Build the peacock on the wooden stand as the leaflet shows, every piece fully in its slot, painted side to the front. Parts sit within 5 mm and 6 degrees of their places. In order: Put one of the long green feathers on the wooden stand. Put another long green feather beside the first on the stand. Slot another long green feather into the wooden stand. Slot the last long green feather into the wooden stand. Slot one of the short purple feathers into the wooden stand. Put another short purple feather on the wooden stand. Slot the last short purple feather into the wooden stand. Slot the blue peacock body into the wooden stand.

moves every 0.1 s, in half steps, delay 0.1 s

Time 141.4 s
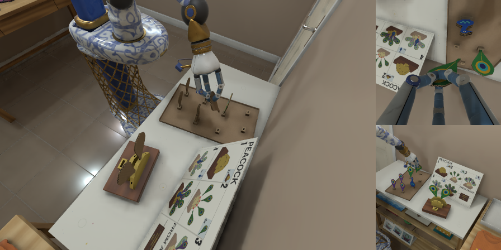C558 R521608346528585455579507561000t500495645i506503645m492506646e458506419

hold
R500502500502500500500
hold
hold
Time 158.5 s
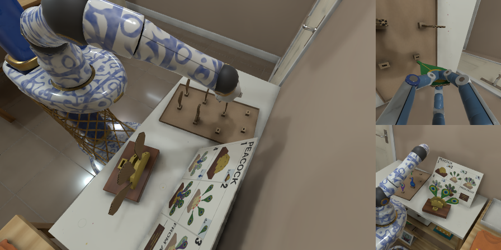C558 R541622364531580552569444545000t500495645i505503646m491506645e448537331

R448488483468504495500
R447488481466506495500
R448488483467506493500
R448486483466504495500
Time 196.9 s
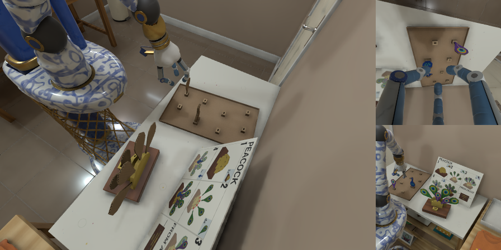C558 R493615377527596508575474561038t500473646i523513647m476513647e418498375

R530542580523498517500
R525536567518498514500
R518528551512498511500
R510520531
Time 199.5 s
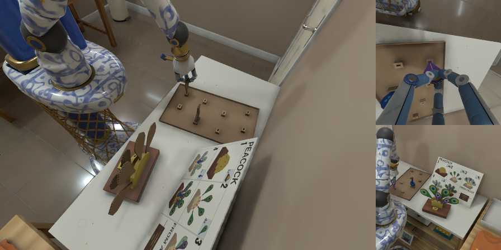C558 R501637397515596522577475558001t500492646i506502646m490505647e444512376

Rt500530477i464480462m539478461
Rm538479462
R500496500
R500492500
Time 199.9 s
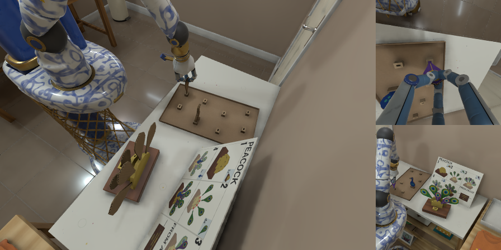C558 R501637397515596522577475558000t500494645i505502645m491505646e443512376

R500486500
R500482500
R498478500
R500476500
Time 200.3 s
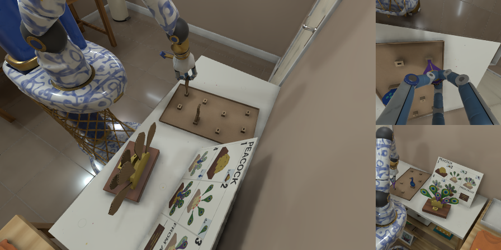C558 R501633397515596522577474558000t500494645i505502645m491505646e441510376

R500474500
R500476500
R500480500
R500486500
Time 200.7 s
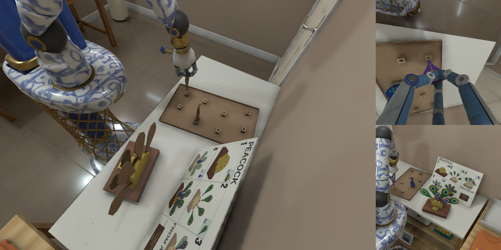C558 R501628397516596522577474558000t500494645i505502645m491505646e438508377

R500492498
hold
hold
hold
R497492495498500500500
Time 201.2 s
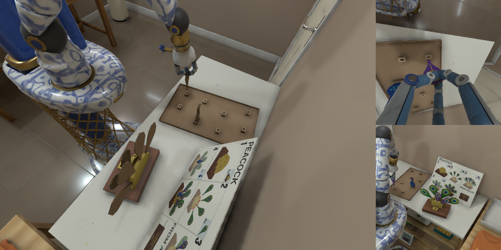C558 R501627397515596522577475558000t500494645i505502645m491505646e437507377

R493480486495500497500
R483464474491500494500
R473452464488500491500
R461444451484500488500
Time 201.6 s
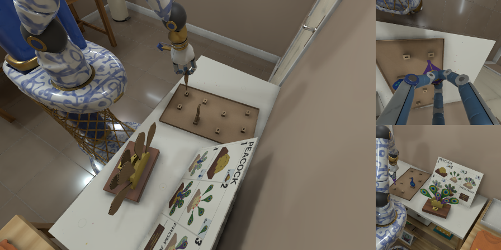C558 R499621392519597517577475559000t500494645i505502645m491505646e428502377

R452444445482500488500
R443450441480500488500
R435456439480500488500
R435466437481500492500
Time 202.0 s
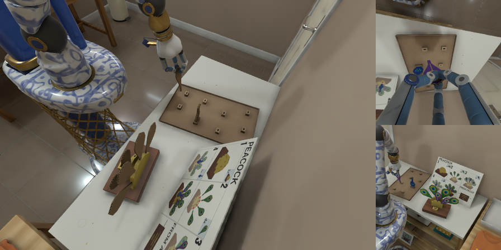C558 R490611382528596506574475562000t500494645i505502645m491505646e413496378

R437478432480502498500
R444494427480502508500
R451508422480502516500
R454520417479502524500
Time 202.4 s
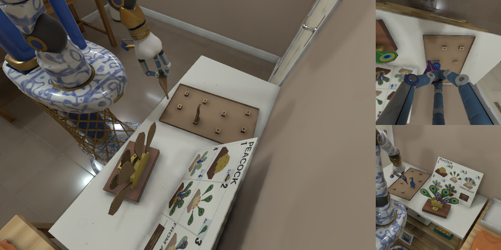C558 R476606367530595493574481565000t500494645i505502645m491505646e396494377

R456526415478502528500
R461528414480504528500
R463530415480504528500
R471532414480502526500
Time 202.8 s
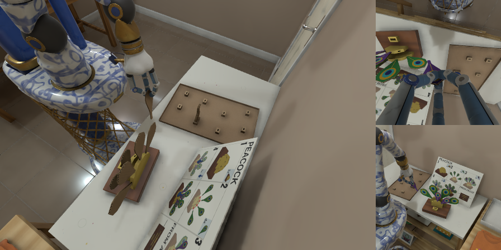C558 R465612346510597477576508565000t500494645i505502645m491505646e405495375

R481534416483502525500
R491534425486502519500
R500530441489500514500i465481463
R500522461492500507500
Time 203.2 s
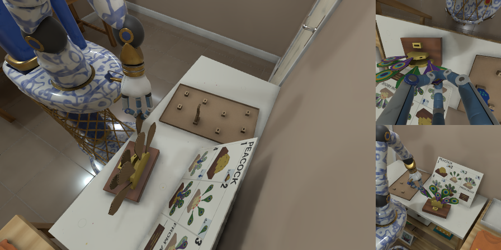C558 R461619329494594467574526562000t500494645i505502645m491505646e419499371

R501514478495500503500
hold
hold
R500500500
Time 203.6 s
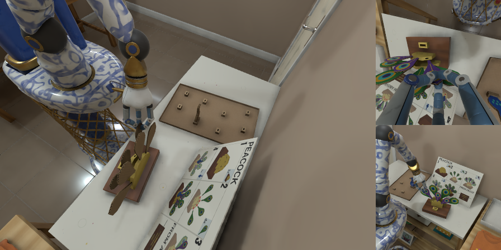C558 R461622324492593464573530561000t500494645i505502645m491505646e422500370

hold
hold
hold
hold
R493506492
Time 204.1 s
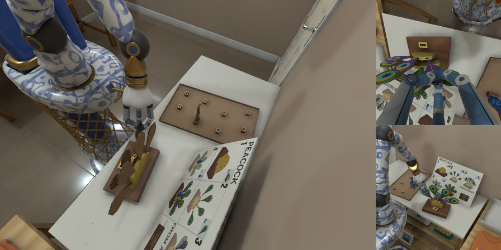C558 R461622324492593464573530561000t500494645i505502645m491505646e422500370

R489514485
R491514486
R496510491
R497506493
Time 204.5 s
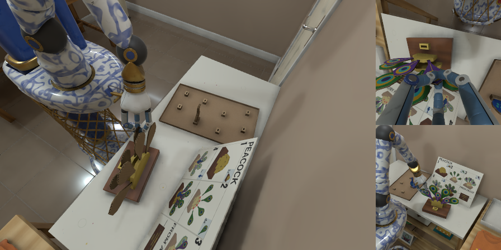C558 R460624322492593464573530561000t500494645i505502645m491505646e423501369

R499506496
R499506496
hold
hold
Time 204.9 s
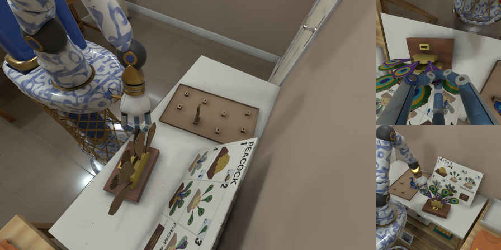C558 R460626321492593464573530561000t500494645i505502645m491505646e425501368

hold
R498504498
R497508493
R498512491
R498512491
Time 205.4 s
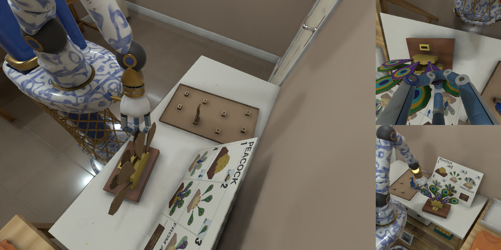C558 R459627320492593464573530561000t500494645i505502645m491505646e426502368

R498510491
R498508491
R497506493
R499504496
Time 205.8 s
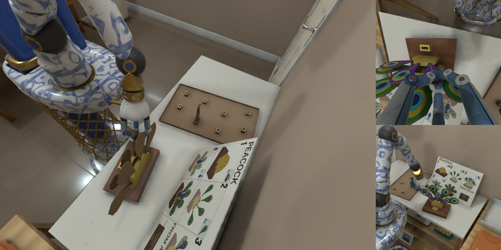C558 R459629318492593464573530561000t500494645i505502645m491505646e428503367

hold
R498502498
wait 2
Rt500522485i471484474m530482474
Rt500508496i489494493m512493493
Rt500499500i501500500m500500501
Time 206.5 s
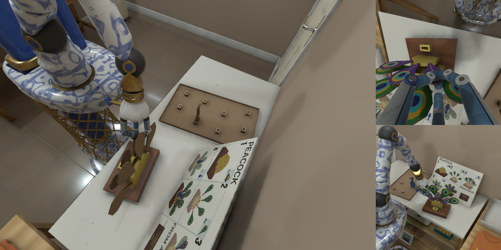C558 R459629318492593464573530561000t500493645i506502646m491506646e428503367

Rt500499500i501500500m499500500
Rt500498499i501500499m499500499
Rt500498500i501501500m499500499
Rt500495500i505504500m496502499
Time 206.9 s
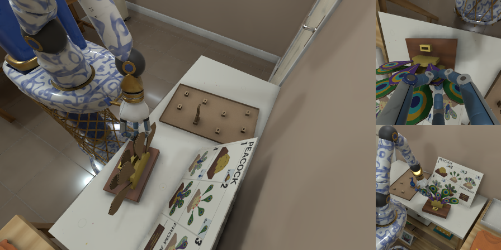C558 R458630318492593464573530561005t500491645i508503646m489507647e428503366

Rt500487501i512508500m490505499
Rt500482501i516510500m486508499
Rt500485501i514508501m488507501
Rm493504501
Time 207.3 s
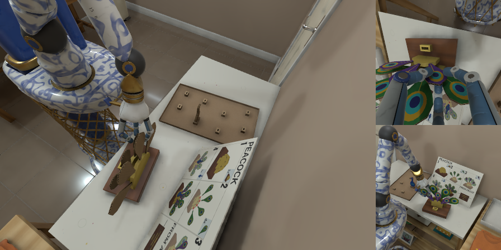C558 R458630318492593464573530561032t500476646i520511646m478513646e428503366

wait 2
Ri501501500
hold
R502494502
R503486507
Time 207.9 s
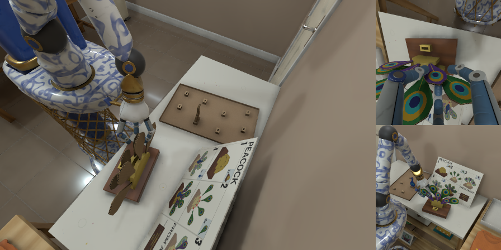C558 R459629318492593464573530561044t500470646i526515647m474515647e428503367

R504474511
R505466515500500498500
R518464522501500494500
R533468529502500488500
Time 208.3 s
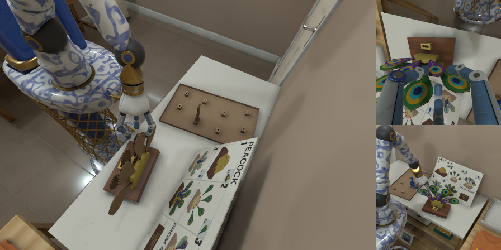C558 R461622322494593465574528561044t500470646i526515647m474515647e422500369

R550472535502498480500
R562476537504498472500
R569474541505496468500
R573472544507496467500
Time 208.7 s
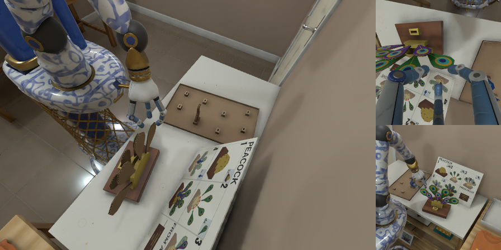C558 R472617329509594466577515563044t500470646i526515647m474515647e418498371

R574472546507496469500
R574476548503498474500
R571488554
R567500561500502500500
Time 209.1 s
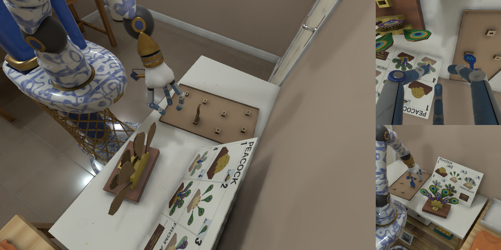C558 R491612341529591470577497564044t500470646i526515647m474515647e417498375

R564512566499506514500
R563522572497508524500
R559528572494508527500
R554530566494508527500
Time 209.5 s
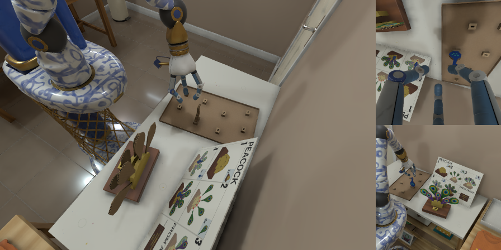C558 R502615354515593467579509560044t500470646i526515647m474515647e429503378

R543530550497506522500
R532528533499504516500
R517522516498502508500
R507514504
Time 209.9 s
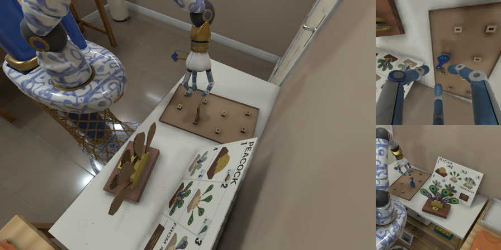C558 R511622364499593463579523556044t500470646i526515647m474515647e447515383

R500506498
hold
R498500500500500500500
hold
hold
